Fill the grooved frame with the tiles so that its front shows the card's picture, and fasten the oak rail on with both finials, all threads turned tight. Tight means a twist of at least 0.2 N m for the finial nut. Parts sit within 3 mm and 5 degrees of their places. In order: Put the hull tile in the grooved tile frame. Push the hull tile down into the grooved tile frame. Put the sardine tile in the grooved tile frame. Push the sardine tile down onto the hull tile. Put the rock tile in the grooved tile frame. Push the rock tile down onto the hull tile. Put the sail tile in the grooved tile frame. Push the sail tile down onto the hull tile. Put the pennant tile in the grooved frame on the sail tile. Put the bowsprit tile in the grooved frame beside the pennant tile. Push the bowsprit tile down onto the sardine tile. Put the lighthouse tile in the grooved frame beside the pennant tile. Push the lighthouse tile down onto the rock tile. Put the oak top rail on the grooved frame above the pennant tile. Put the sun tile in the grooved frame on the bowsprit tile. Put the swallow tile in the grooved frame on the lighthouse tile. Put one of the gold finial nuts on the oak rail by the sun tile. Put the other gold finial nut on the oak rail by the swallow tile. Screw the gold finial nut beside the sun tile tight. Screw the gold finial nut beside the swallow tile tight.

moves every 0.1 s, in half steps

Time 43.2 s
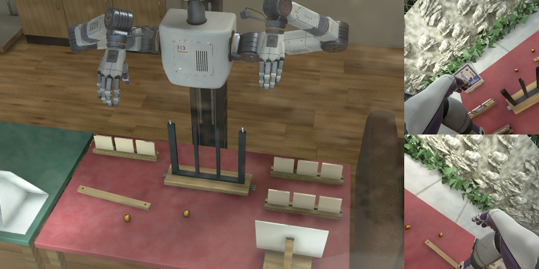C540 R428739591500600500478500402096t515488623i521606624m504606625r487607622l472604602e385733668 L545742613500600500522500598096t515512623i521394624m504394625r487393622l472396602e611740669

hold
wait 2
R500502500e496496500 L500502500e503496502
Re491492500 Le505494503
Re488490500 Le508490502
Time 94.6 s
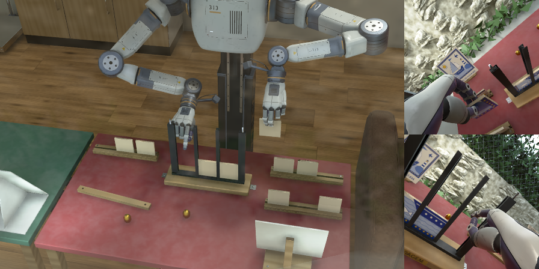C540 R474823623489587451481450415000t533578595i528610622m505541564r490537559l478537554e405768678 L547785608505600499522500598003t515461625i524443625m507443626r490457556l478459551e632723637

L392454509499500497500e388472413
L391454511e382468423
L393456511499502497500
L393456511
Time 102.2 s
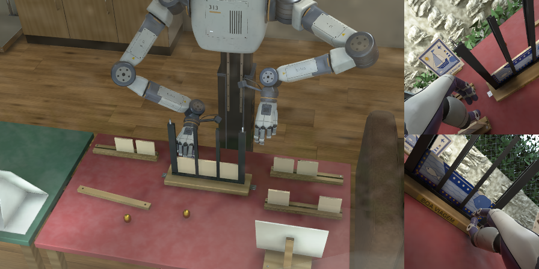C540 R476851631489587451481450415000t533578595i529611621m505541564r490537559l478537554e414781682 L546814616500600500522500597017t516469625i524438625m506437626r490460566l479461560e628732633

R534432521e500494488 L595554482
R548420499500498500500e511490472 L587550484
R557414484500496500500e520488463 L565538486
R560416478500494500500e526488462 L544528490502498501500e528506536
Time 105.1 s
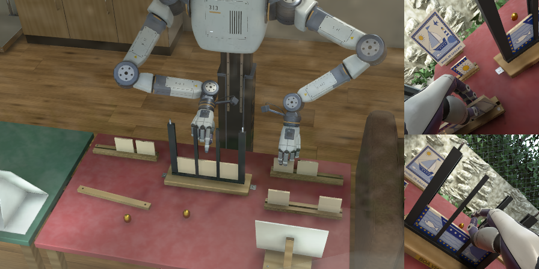C540 R493823619491587451485450415000t533578595i529610621m505541564r490537559l478537554e420775669 L565837612500600501522499598003t515462625i524445626m506444626r490460563l479461557e638740645

hold
L500492500
L500480500r500500497l500500498
L500458500
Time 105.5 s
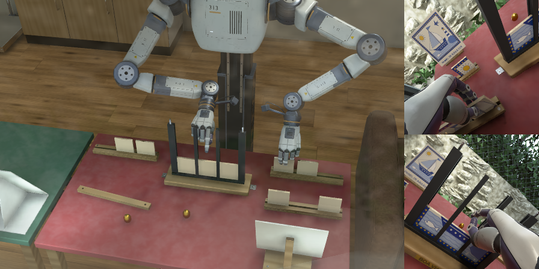C540 R493823619491587451485450415000t533578595i529610621m505541564r490537559l478537554e420775669 L565835612500600501521499598003t515462625i524445626m506444626r490460560l479461554e639740646

L500438500e519466515
L497416501r500499498l500499498e522458519
L493400501e524454523
L476394505
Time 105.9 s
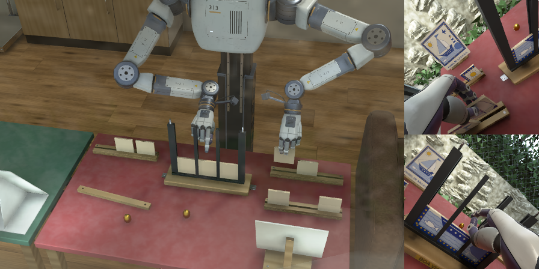C540 R493823619491587451485450415000t533578595i529610621m505541564r490537559l478537554e420775669 L565820612500600500521500598003t515462625i524445626m506444626r491459558l479460552e643733649

L456396510499500497500r499499499l500499499
L434410516
L418422516500500496500e441480426
L409430516500500496500r500498499l500499500e420472410
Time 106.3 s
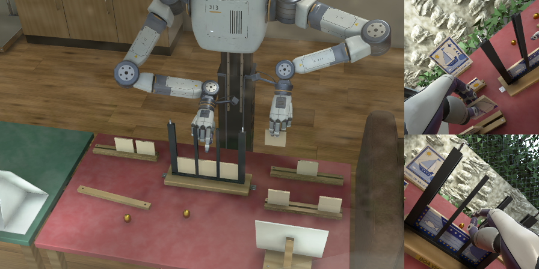C540 R493823619491587451485450415000t533578595i529610621m505541564r490537559l478537554e420775669 L554802615502600500521500598003t515462625i524445626m506444626r490459557l478459551e638728643

L403432515498500495500
L403434510498502495500
L402434503
L401436493500500496500e387460435
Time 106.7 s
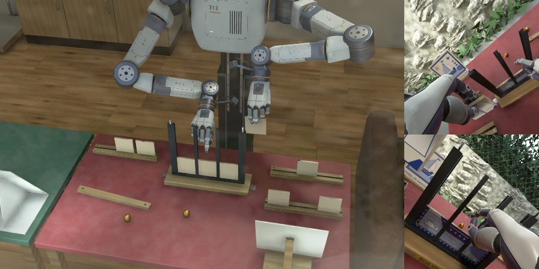C540 R493823619491587451485450415000t533578595i529610621m505541564r490537559l478537554e420775669 L535789617505600499522500598003t515462625i524445626m506444626r490457556l478458551e618722626

L400438486498500495500e384456445
L400440479498500495500e386458457
L400442474e400464470
L402444471499500497500e402466478
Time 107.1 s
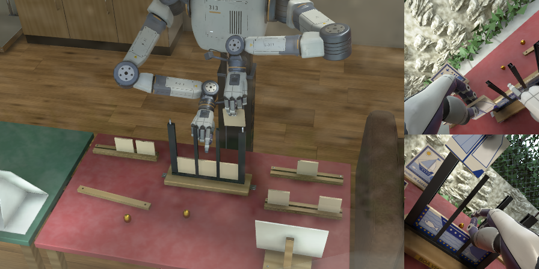C540 R493823619491587451485450415000t533578595i529610621m505541564r490537559l478537554e420775669 L518778614508600498522500598003t515462625i524445626m506444626r490457556l478458551e597714617

L404444467499500497500e405464486
L407452469498500495500e407474490
L414460470e416480495
L434484479
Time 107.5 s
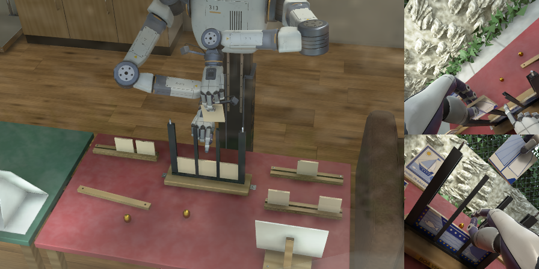C540 R493823619491587451485450415000t533578595i529610621m505541564r490537559l478537554e420775669 L497767607512599498522499598003t515462625i524445626m506444626r490457556l478458551e578709615

L464510487
R502500501500498500500 L487524495
hold
hold
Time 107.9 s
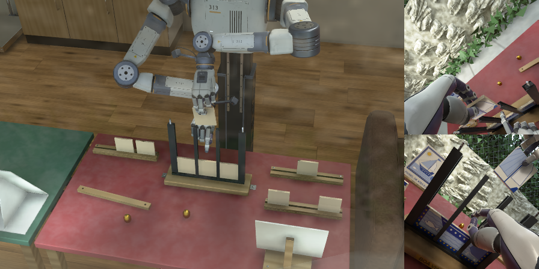C540 R493823619491587451486450414000t533578595i529610621m505541564r490537559l478537554e419774669 L492770605511599498522500598003t515462625i524445626m506444626r490457556l478458551e573710614

hold
hold
L501506503494502499500
L502512505489502499500
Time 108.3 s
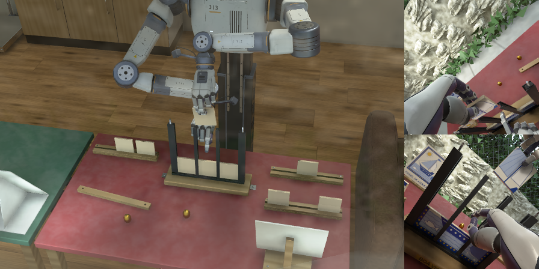C540 R493823619492587451486450414000t533578595i529610621m505541564r490537559l478537554e419774669 L492770605511599497522501598003t515462625i524445626m506444626r490457556l478458551e573710614

L502514505
L499514502
L497512501
L495510502
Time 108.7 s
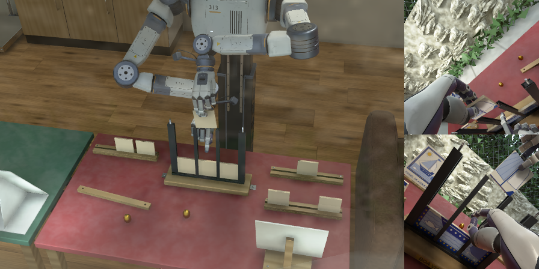C540 R493823619492587451486450414000t533578595i529610621m505541564r490537559l478537554e419774669 L492773606512599493523504597003t515462625i524445626m506444626r490457556l478458551e572712614

L495506502
L497506501
L500508500
L503512499501500503500
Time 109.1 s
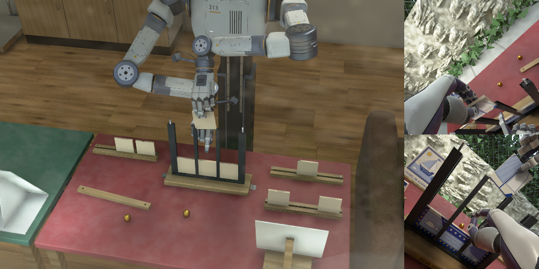C540 R493823619492587451486450414000t533578595i529610621m505541564r490537559l478537554e419774669 L491774606512599493523504597003t515462625i524445626m506444626r490457556l478458551e572712614

L508516498501500510500
L513516498503498515500
L513512498502498513500
L505504498502500505500
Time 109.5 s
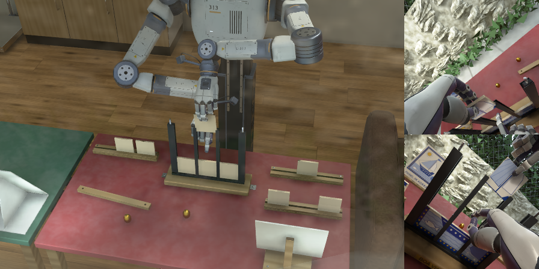C540 R493823619492587451486450414000t533578595i529610621m505541564r490537559l478537554e419774669 L493777606504600494521504598003t515462625i524445626m506444626r490457556l478458551e577716613

L500500500
hold
hold
L503514499501500503500t500491497e504504500
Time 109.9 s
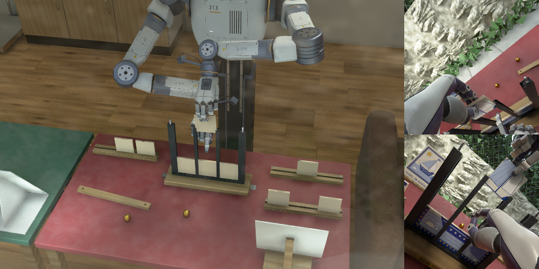C540 R493823619492587451486450414000t533578595i529610621m505541564r490537559l478537554e419774669 L493777606504600495522504597003t515462625i524445626m506444626r490457556l478458551e577716613

L505534498502500505500e507516499
L505556498502500505500e505532498
L503566499e506540497
L502562501501500503500e501538498
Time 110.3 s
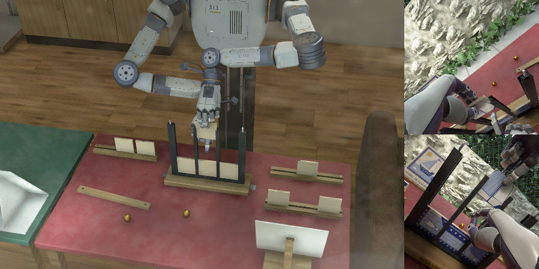C540 R493823619492587451486450414000t533578595i529610621m505541564r490537559l478537554e419775669 L494787606501600495522504597003t514463625i524445626m506444626r490457556l478458551e578721613

L500546500e498526499
R500500500 L500528500
L500516500t500493498i499503499m500504498
Lt500497499i500501499m500501499
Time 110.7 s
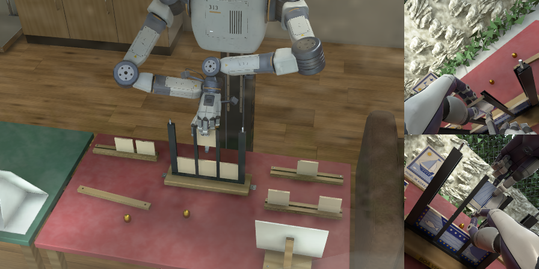C540 R493823619492587451486450414000t533578595i529610621m505541564r490537559l478537554e419774669 L494793606500600496522504597003t514463625i524445626m506445626r490457556l478458551e578725613

Lt500501500i500499500m500499500
Lt500503500i500497500m500497500
Lt500505500i500495500m500495500
Lt500506500i500493500m500494500r500502503l501502502
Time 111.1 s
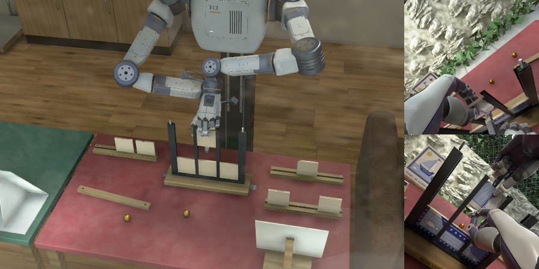C540 R493823619492587451486450414000t533578595i529609621m505541564r490537559l478537554e419774669 L494794606500600496522504597009t514465625i524442626m506442626r490457556l478458551e578725613

Lt501504500i500495500r500503504l501502505
Li500498500r500501505l500501504
Lr500501503l500501503
Lt500499500r500500502l500500502
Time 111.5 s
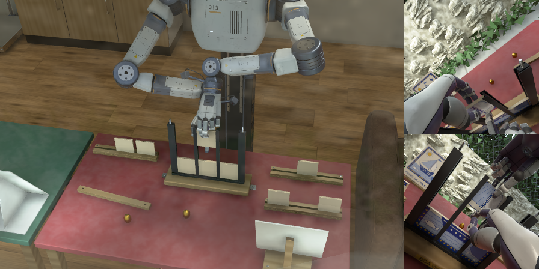C540 R493823619492587451486450414000t533578595i529609621m505541564r490537559l478537554e419774669 L494794606500600496522504597017t515469625i524437626m506437626r490459561l478461556e578725613

Lr500500502
Ri500500501 Lr500500502l500500502
R500502500 L500498500r500500502
R500514500i500501500 L500482500r500500502l500500502
R499528502i500502499 L502460501r500500502
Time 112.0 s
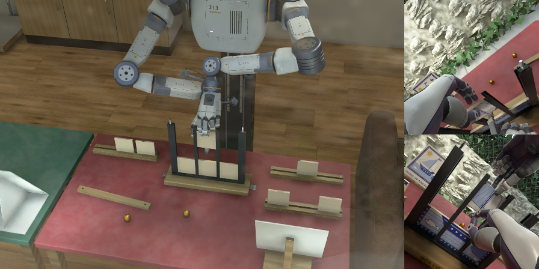C540 R493825619492587451486450414000t533578595i529609622m505541564r490537559l478537554e420775670 L494792606500600496522504597016t515468625i524437626m506437626r490459564l478461558e578725613

R498538503i500502499 L507434504r500500502
R498542503e508514507 L517422510l501500501e520452504
R500538504e509512505 L544448527e542464507
R500530504e507510504 L574488543e565486511
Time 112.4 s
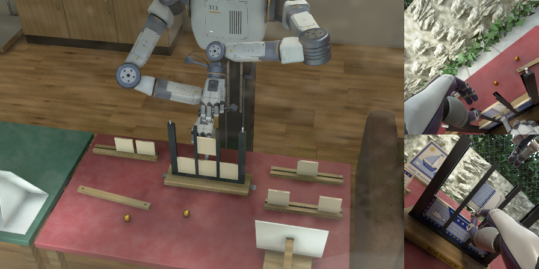C540 R493833620492587451486450414000t533578595i529610622m505541564r490537559l478537554e421778671 L499780609500600495522504597016t515468625i524437626m506437626r490459566l479461559e583717614

R501518507e504508505 L597522552503500499500e582510513
R502508508 L602536547e586520518
R504504509i500501499 L603544537e594524525
R503504511 L603550525503500499500e602524534
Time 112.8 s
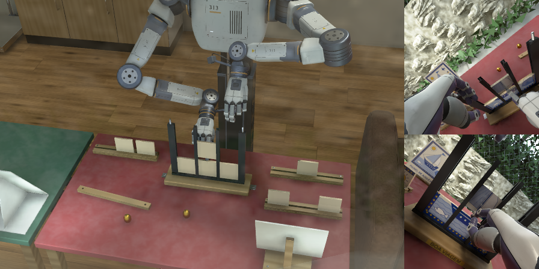C540 R493834621492587451486450415000t533578595i529610621m505541564r490537559l478537554e421779672 L519787618500600496522504597016t515468625i524438626m506437626r490459566l479461560e600720617

R503506511 L603552509e610526545
R502504513 L602556497e611528555
R505498516 L603556488e611524568
R504486525 L603558484502500501500e603520578
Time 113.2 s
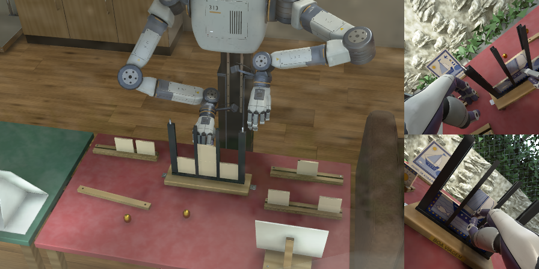C540 R494835624492587451486450414000t533578595i529611621m505541564r490537559l478537554e422780673 L540798617500600497522503598016t515468625i524438626m506437626r490459566l479461560e621725628

R505470537505502498500i500499500 L600558480
R501458544511502497500i500499501 L600558480
R492460535523504496500e479480500 L600558480501500498500
R480472519532504495500 L600558480503500499500
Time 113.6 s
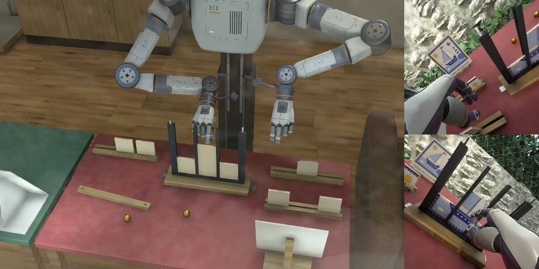C540 R494828631493590458484457411000t533578595i529610621m505541564r490537559l478537554e419779674 L557808614500600498522502598016t515468625i524438626m506437626r490459566l479461560e640728645

R476480507538504494500 L598556479e559510588
R473484508539504492500 L600558480
R474480506538504494500 L598554481
R476482507536502493500 L589550483
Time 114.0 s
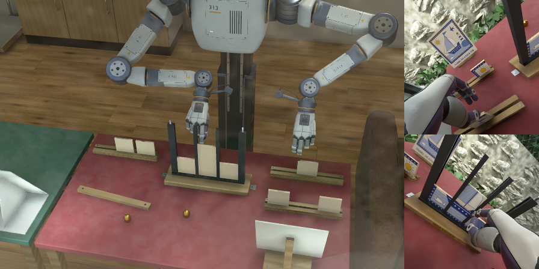C540 R488824634497599485479485403000t533578595i529610622m505541564r490537559l478537554e413773674 L579820609500600499522501598016t515468625i524438626m506437626r490459566l479461560e650730661

R478484506532502492500 L568538485
R482488504526502494500e480474498 L544526490502498501500
R490494501515502497500 L522512494
R496498500 L508504498500500500500
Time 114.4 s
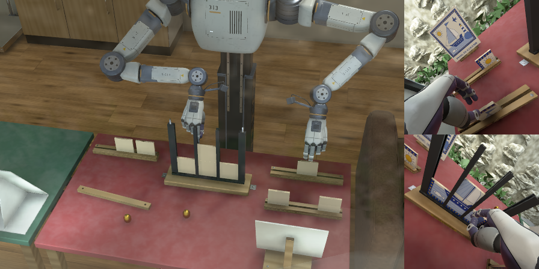C540 R486823635500600500478500402000t533578595i529610622m505541564r490537559l478537554e409768674 L587825607500600500521500598016t515468625i524438626m506437626r490459566l479461560e652730666

hold
hold
hold
Rt500498502m500500501
Rt499484517i499499501m500498513
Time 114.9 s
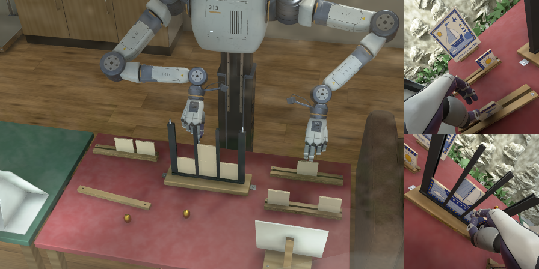C540 R485822636500600500478500402000t533578595i529610622m505541564r490537559l478537554e409768674 L587825607500600500522500598016t515468625i524438626m506437626r490459566l479461560e652730666

Rt494457529i497498502m500509540r500501501l500500501
Rt489431528i495496502m500541557r500502504l501500501
Rt487432515m501565547l501501504
Rt487448501m501557522r500501503
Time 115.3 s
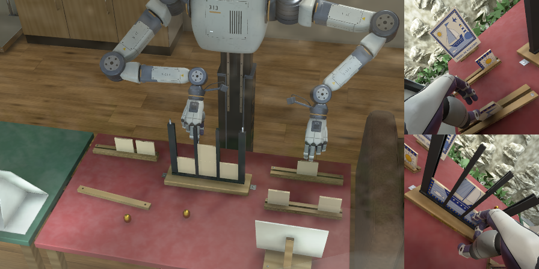C540 R485822636500600500478500402059t524516627i524606624m505573622r490539562l479537556e409768674 L587825607500600500522500598016t515468625i524438626m506437626r490459566l479461560e652730666

Rt492472496m501532503r500500502
Rm501511499r500500502
Rl500501501
Rt499498499
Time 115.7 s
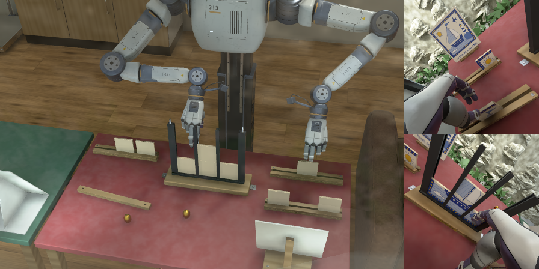C540 R485822636500600500478500402096t516489623i524606624m506606625r490539564l479538558e409768674 L587825607500600500522500598016t515468625i524438626m506437626r490459566l479461560e652730666

Rr500501501l500501501
R496500500t499506501i500490502m500493500r500501502 L500504500
R480502503t500517501i500483501m500488500 L500518500
R459502504m500488500 L500532500
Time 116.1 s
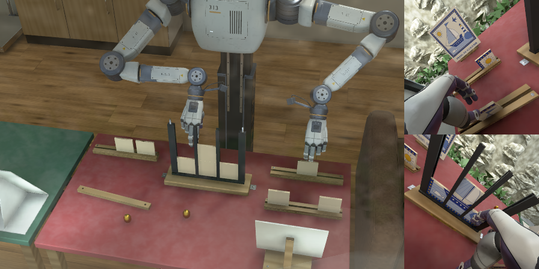C540 R484823636500600500478500402089t515494624i524596626m507600625r490540566l479539559e407768675 L587826607500600500522500598016t515468625i524438626m506437626r490459566l479461560e652730665

R427504508t500513500i500489500m500488500 L497542501
R403506510t500513500i500487500m500488500e425454568 L497542501t500493500i500505500m500506500
R388506513t500515500i500487500m500488500e420440582 L499538502
R384506516t500514500i500488500m500488500 L500530500i500506500m500506500
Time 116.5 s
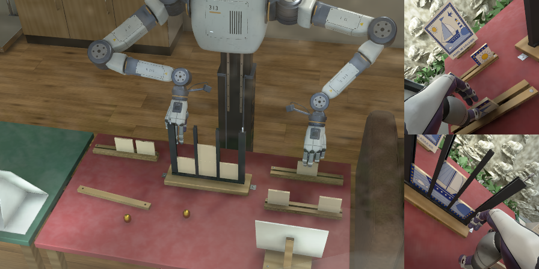C540 R467824637500600500478500402054t515513624i524579625m507585625r490540566l479539559e394760688 L587834607500600500522500598008t515464625i524441626m506441626r490459566l479461560e649733661

R382506515t500511500i500488500m500488500 L500516500t500493499i500506499m500506499
R384506516t500509500i500488500m500488500 L500506500t500499499i500506499m500502499
R388504513t500508500i500489500m500488500 Lt501495498i500502499m500502498
R397506512t500508500i500495500m500489500 L500502500t501490497i499502499m500503498r500500498l500500498
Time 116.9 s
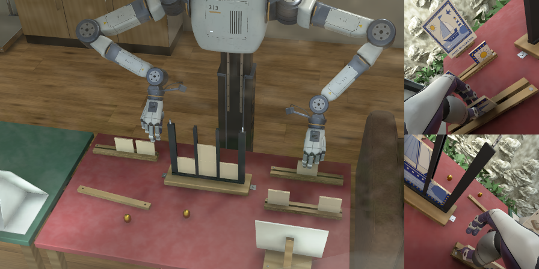C540 R444825640500600500478500402027t515525624i524565625m507570625r490540566l479539559e383748707 L587836607500600500522500598004t515464625i524445626m506444625r490459566l479461560e649734659

R423504507t500503500i500497500m500495500 Lt501487496i499502499m500504498r500500497
R447502505t500503500m500496500 Li499504499l501500497
R476500503t500502499i500497499m500498499r500500499 Lt501490497r500500497
Rt501507498i499496499m500496499r500500497l500500498 Li499505498r500500497l501500498
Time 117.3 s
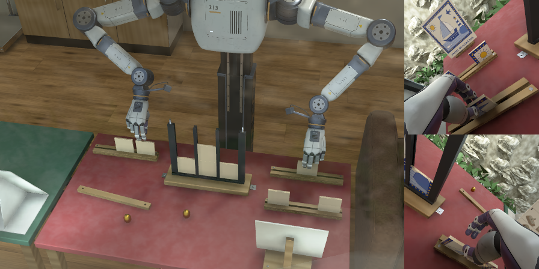C540 R433825642500600500478500402018t515530624i524562625m507563625r490540566l479539559e381743716 L587837607500600500522500598003t515461624i524443626m507443625r490460563l479461557e649734659

Rt500502500i500499500m500499500r500500499l501500500 Ll500500498
Rt500504499i500498500m500498499r500500499l500500499 Lr500500497l500500498
Rt499497501i501502501m500501501r500500502l500500501
R500510500 L500492500r500499497l500499498
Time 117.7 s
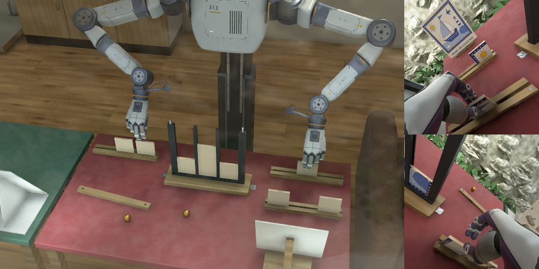C540 R433825642500600500478500402011t515534623i524560625m506561624r490540565l479539559e381743716 L587837607500600500522500598003t515461625i524444625m507443625r490460560l479460554e649734659

R500526500e502506488 L500476500
R500538500i500501500 L500454500
R500542500499500502500t500501501i500499500m500498500 L500432500r499499498l500499498
R499540502t500505500i500494500m500494500 L496410500
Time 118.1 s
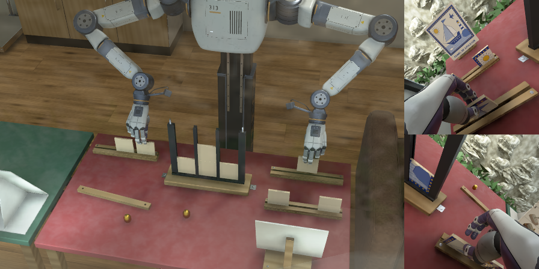C540 R433832642500600500478500402016t515531624i524562626m507562626r490540566l478539559e381745714 L587829607500600500522500598003t515461625i524444625m507443625r490459557l479459552e651731664

R499534502 L488394500
R500524500t500506500i500494500m500494500 L467392502501500498500
Rt500505500i500494500m500494500 L439402503r500499499
Rt500499500i500494500m500494500 L416418504500500496500
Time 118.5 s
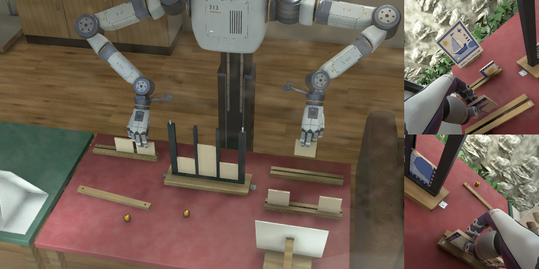C540 R433837642499600500478499402005t515536625i524555626m507555626r490540566l478539559e382748713 L581808608500600500522500598003t515461625i524444625m507443625r490458556l478459551e653728669

R498502499t501504498i499497498m500498498r500500499 L401430502e463490413
Rt501510496i498497497m499498497r500500497l501500498 L396438502500500496500e448484396
Rt501512496i498499498 L393438503500500496500
Rt501511497i499496499m499497499r500500497l501500497 L392438504
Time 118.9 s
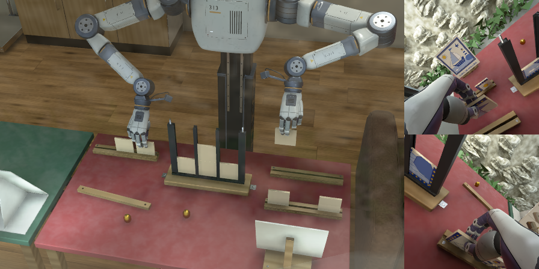C540 R432837642499600500478500402003t515537624i524555625m506555625r490540564l479539558e382748713 L561795608503600499522500598003t515461625i524444625m507443625r490458556l478459551e644725651

Rt501509498m500495499r500500497 L395438504499500497500
Ri499494498m500495498l500500498 L395438504497502496500e400466401
Rr500500497l500500498 L393438503498502495500e394458407
L393440503e384458420
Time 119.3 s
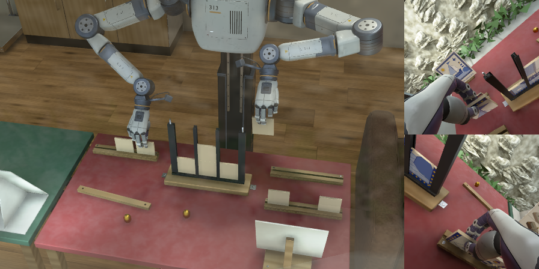C540 R433837642499600500478500402003t515536624i524554626m506554625r491540561l479539555e382748713 L541783609506600498522501598003t515461625i524444625m507443625r490458556l478459551e626719631

Rr500500497l500501498 L391442499499500497500e383464430
R500500500 L390448496499500497500e379464442
Rr500501498l500501498 L389452493500500496500e380466452
L388458491500500496500e376468463
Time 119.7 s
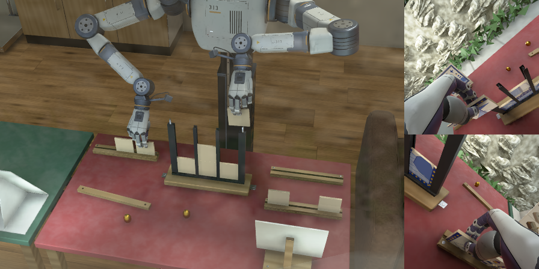C540 R432837642499600500478500402003t515536624i524554625m506554625r491540558l479540553e382748713 L519773609509600498522500598003t515461625i524444625m507443625r490458556l478459551e602712619

L385460489e378472473
Rr499501499l500501498 L390470487497500496500
L401480489
L428498490
